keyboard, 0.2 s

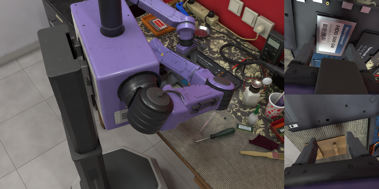R 77 1039 874, 16 98 -11, 83 -7 55, 69. L 207 1069 1048, 11 98 -13, 75 0 66, 77. Base. Camera 1096, 0 78 63, 100 1 0

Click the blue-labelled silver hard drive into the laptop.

L> z7
